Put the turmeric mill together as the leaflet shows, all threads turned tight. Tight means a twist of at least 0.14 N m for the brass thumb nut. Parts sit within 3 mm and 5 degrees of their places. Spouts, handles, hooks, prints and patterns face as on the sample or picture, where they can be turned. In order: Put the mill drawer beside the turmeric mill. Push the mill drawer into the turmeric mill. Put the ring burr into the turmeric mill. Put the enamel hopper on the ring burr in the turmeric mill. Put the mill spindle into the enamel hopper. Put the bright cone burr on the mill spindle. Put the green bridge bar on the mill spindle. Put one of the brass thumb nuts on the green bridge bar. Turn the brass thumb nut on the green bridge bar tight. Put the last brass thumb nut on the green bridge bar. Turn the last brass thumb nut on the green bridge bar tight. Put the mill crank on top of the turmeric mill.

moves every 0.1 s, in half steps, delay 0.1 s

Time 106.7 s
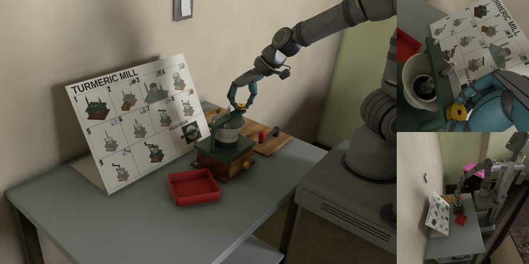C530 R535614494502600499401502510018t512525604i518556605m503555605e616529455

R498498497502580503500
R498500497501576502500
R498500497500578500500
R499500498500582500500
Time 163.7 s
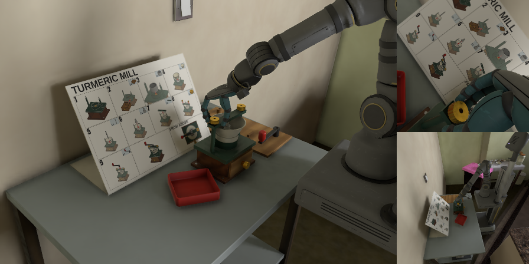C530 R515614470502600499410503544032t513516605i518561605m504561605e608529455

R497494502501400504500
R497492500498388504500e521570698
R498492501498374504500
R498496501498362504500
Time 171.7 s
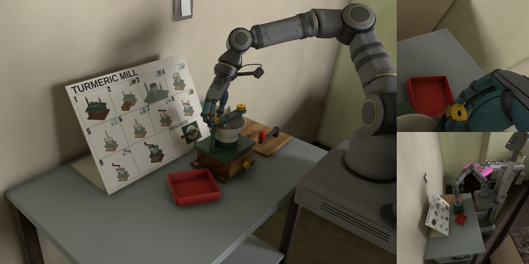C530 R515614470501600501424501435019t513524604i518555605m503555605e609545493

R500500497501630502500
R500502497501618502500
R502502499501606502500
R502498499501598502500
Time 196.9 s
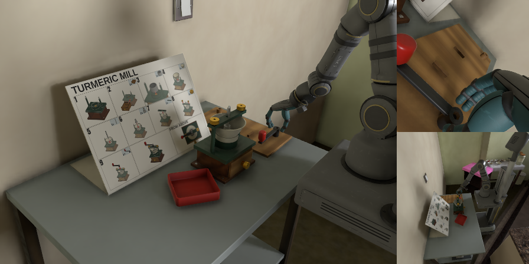C530 R572649524500600500421500562028t513519604i517560605m504559605e605534472

Rt500503500i500496500m500495500
Rt500503500i500496500m500495500
Rt500503500i500496500m500495500
R500500497t500503500i500496500m500495500
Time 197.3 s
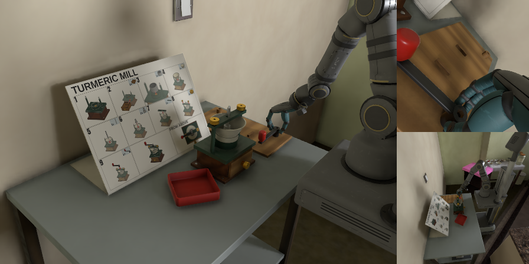C530 R572649524500600500421500562020t513522604i517555605m504553605e605534472

Rt499504500i500496500m500495500
Rt499499500i500496500m500500499
Ri500495500m500501500
Rt500505499i500498499m500497499
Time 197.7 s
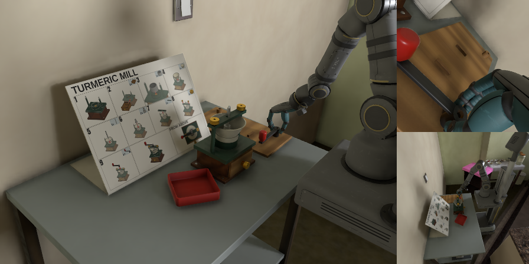C530 R572649524500600500421500562017t513522605i517552605m503552605e605534473

Rt501514497i500494498m500494499
Rt501516496m500494498
Rt501516495i500493497
Ri499492497m501493497
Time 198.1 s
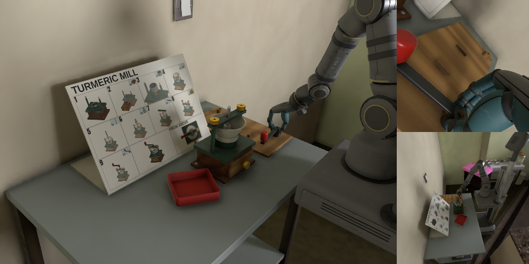C530 R572650524500600500421500562014t513525604i518551605m503551606e605534473

R500488497498500504500t501516495i499491497m501492497
R502470499494500509500
R499444496494500509500t501515495
R494424492495500506500
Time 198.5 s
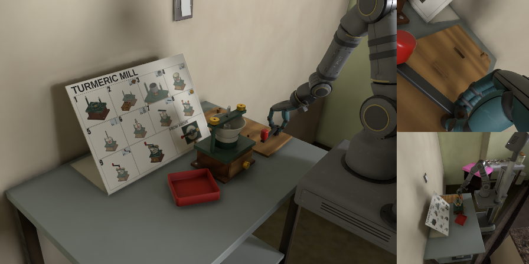C530 R572646524497600498421499562013t513525604i517551605m504551606e607533470

R479408475
R461400454498502501500t501517495i500490497
R447394438500504500500t501519494i500489496m500491496
R438392426500506500500t502521492i499488495m500490495
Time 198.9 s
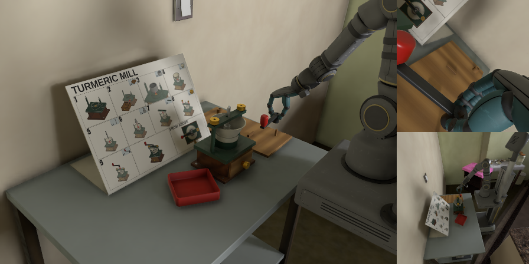C530 R566630518496600496422499562013t513525604i518550605m504551606e616528455

R436394420500506500500t502522492i499487495
R435398419500508500500
R431406417500508500500
R423414415500508500500
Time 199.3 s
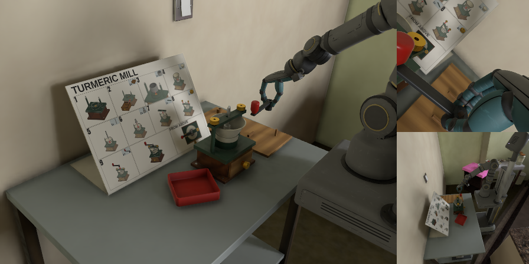C530 R557615507495600497423498564012t513525604i518550605m503550605e622529442

R410424415499508498500
R400432415499508498500
R394442417500508500500e465510466
R392452421498508501500e458508476
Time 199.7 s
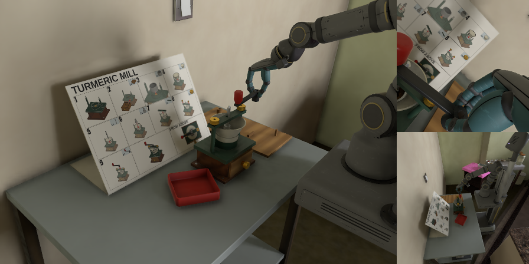C530 R540601493496600498427499568012t513525604i518549605m503550605e620532428

R401464429
R417480442
R442490458
R467496475
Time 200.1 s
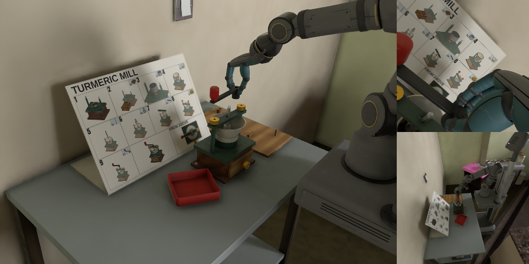C530 R527597484496600497428499570012t513525604i518549605m503550605e615532427

Rt501519493i499490496m501491496
Rt501516495i499493497m501493497
hold
hold
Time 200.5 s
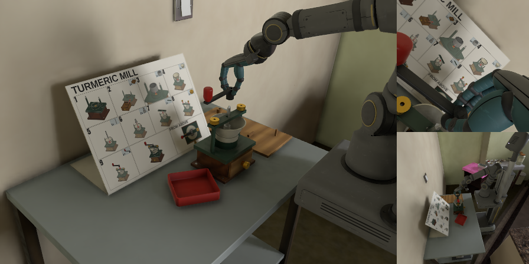C530 R524597482496600497428499570013t513525604i518550605m504550605e613532427

R502514499497506502500i499492497m500492497
R502528499494512502500
R502536499494512502500
R503532498496508501500
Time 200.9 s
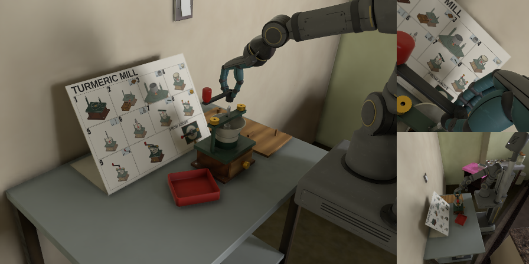C530 R524600482494600495431500572013t513525604i518550605m503550606e612532427

R502528496
R500526497
R500530497500498500500
R500534497500494500500
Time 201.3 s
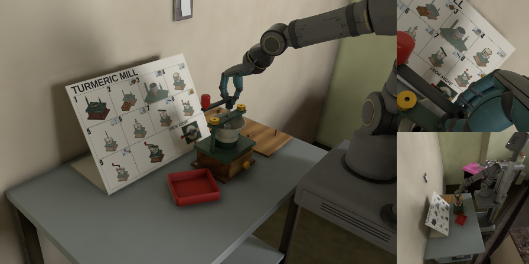C530 R524605482494600494432501574013t513525604i518550605m503550606e610532429

R500534497
R500532497
R500522497
hold
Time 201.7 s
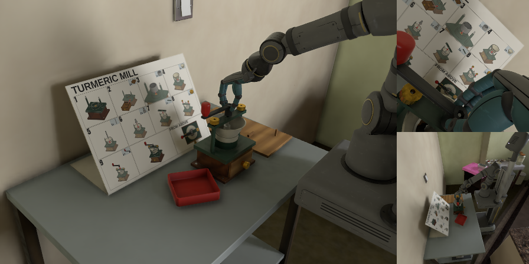C530 R524610482494600493431501572013t513525604i518550605m503550606e609532431

hold
hold
hold
R500498497t500508498i500496499m500496498
Rt500501500i500499500m500499500
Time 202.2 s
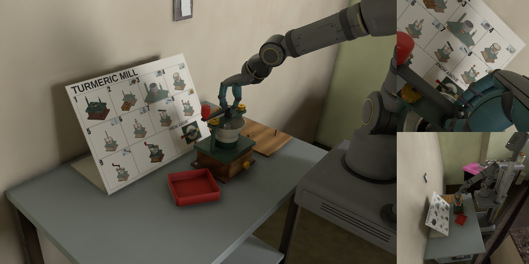C530 R524611482494600493431501572013t513525604i518550605m503550606e609532431

Rt500499500i500501500m500501500
Rt500499500i500502500m500502500
Rt500499500i500502500m500503500
Rt500498500i500503500m500503500
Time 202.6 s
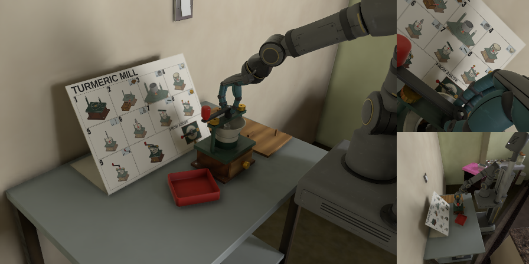C530 R524611482494600493431501572017t513522605i518552605m503552606e609532431

Rt500492500i500508500m500510500
Rt500492500i500510500m500510500
hold
Rt500498499
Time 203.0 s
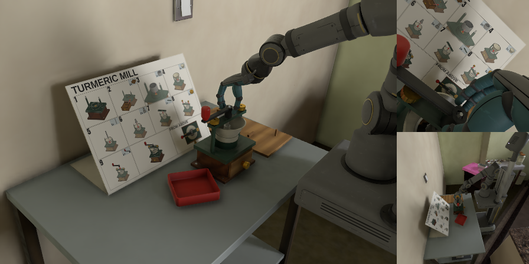C530 R524611482494600493431501572034t513515605i518562605m503563606e609531431

hold
R500490497
R500472497
R504456495
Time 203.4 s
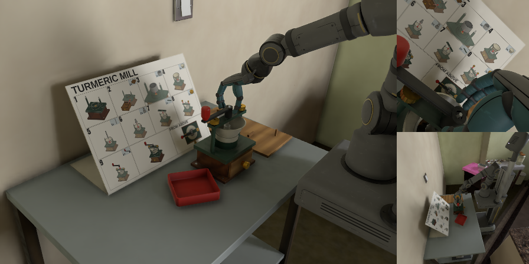C530 R524609482494600493431501572036t513515604i518563605m503564606e609532431

R510442490
R517432483
R525420474
R527420473
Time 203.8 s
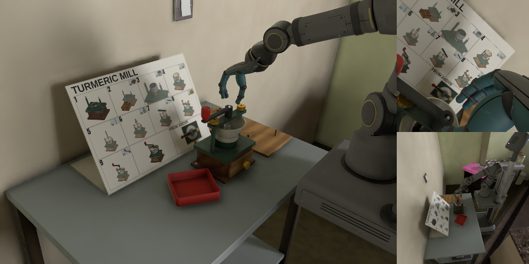C530 R526601481494600493431501572036t513515604i518563605m503564606e613532428

R525430474e538508474
R519452481e527504490
R511474487
hold
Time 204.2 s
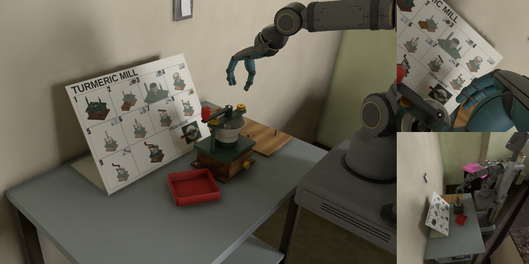C530 R530590477494600493431501572036t513515604i518563605m503564606e620534423

hold
hold
hold
hold
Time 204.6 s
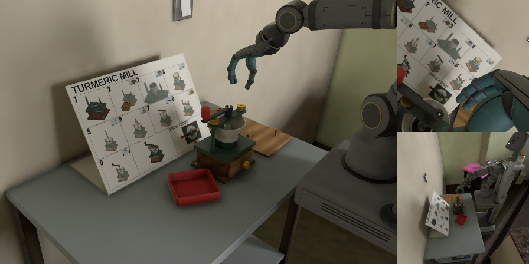C530 R530589477494600493431501572036t513515604i518563605m503564606e620534422

hold
hold
hold
hold
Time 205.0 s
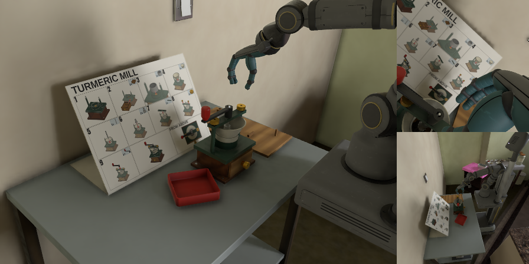C530 R530590477494600493431501572036t513515604i518563605m503564606e620534422

done
